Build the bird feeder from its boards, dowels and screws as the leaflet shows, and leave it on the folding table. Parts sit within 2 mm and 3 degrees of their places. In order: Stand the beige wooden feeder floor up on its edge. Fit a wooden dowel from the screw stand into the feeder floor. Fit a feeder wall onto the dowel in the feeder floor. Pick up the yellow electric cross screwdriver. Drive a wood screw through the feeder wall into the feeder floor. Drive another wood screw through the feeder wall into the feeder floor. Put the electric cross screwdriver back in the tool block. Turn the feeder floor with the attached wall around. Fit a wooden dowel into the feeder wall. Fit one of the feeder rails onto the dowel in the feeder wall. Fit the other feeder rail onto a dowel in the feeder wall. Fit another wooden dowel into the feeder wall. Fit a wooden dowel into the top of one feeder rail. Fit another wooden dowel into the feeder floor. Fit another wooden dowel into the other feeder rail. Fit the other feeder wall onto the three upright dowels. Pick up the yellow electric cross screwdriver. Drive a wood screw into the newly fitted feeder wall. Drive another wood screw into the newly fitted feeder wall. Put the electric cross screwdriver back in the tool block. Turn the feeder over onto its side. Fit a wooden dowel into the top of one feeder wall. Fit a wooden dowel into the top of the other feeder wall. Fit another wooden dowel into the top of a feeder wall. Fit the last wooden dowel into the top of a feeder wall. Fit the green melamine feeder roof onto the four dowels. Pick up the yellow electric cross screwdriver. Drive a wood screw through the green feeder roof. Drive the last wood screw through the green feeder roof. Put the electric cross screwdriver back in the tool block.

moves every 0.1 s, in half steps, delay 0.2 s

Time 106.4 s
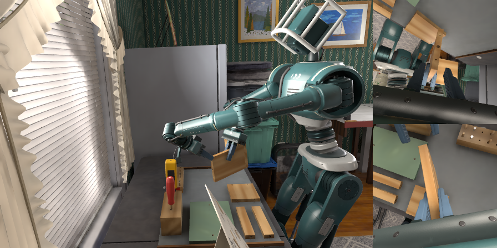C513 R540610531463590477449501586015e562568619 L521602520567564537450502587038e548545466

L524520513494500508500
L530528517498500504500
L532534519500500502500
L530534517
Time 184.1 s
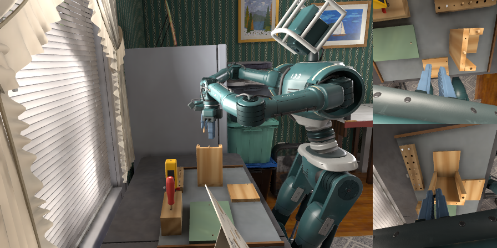C513 R519583571485598484595519523006e568518642 L524583528499600499535501594015e549541457

R526504483518430520500e502494502
R524506481518428520500e500488498
R525508477518430522500
R523510474520430522500
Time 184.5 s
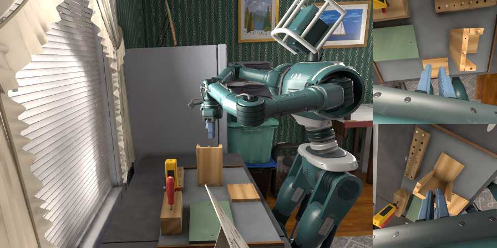C513 R524583568478597487572525565006e569518642 L524583528499600499535501594015e549541457

R523514470522430522500
R523516468522430522500
R523518464521432524500
R521522462523432525500e477492471
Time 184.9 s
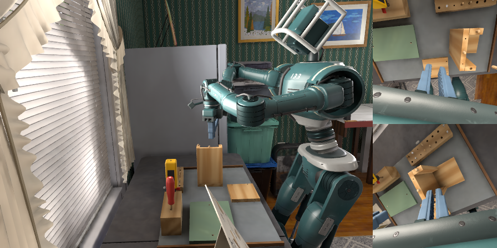C513 R530586561468594487519520596006e566517639 L524583527499600499535501594015e549541457

R521526462523434525500
R517528464522442522500
R512526478512466512500
R504518492504488504500
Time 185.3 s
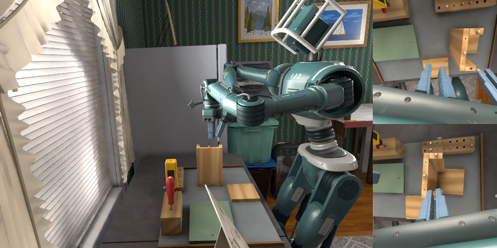C513 R534590554459590485475505597006e563516634 L524583527499600499535501594015e549541457

R502510500
hold
R500500500
hold
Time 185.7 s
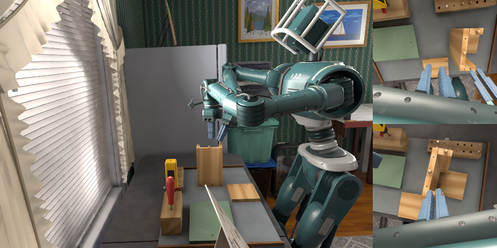C513 R535594552457589484465501594006e560518631 L524583528499600499535501594015e549541457

hold
hold
R500498500
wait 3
R502500500
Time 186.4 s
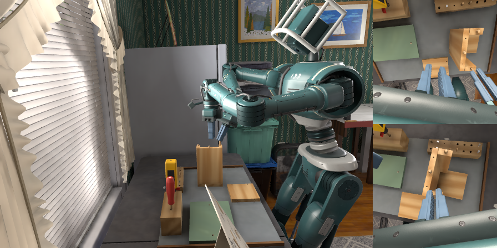C513 R535593552457589484465501594006e560518632 L524583528499600499535501594015e549541457

R502504500
R502508500
R500514500
R498516500
R498516500
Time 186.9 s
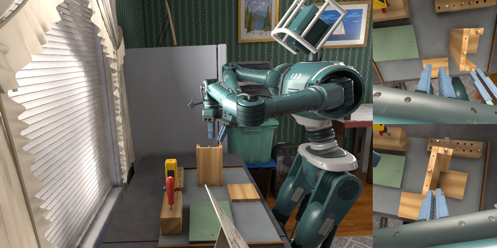C513 R535595552457589484465501594006e560519631 L524583528499600499535501594015e549541457

R498518500
R498518500
hold
hold
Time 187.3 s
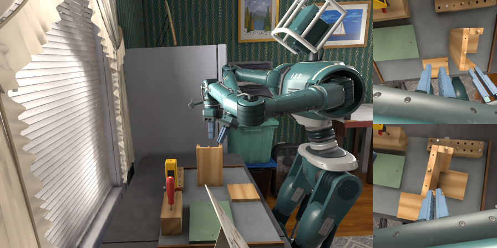C513 R535596552457589483465501594006e560520631 L525583528498600499535501594015e549541457

R498514500
R498512500502500498510
R500506500500500500509
R498496500
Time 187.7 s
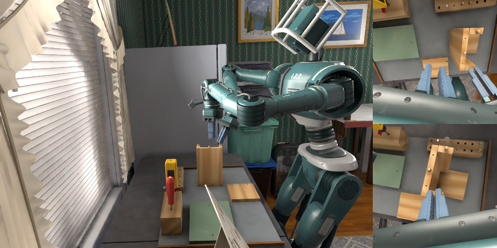C513 R535597552457589484465500594009e559520631 L525583528498600499535501594015e549541457

R502490500
R502492500
R500486500
R498478502502500494500
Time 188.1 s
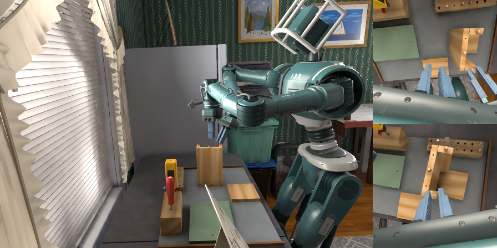C513 R535596552457589483465501594015e560520631 L524583528499600499535501594015e549541457

R500484508511500476500
R500496512517500458500
R500500512519500448500
R500502512517500448500
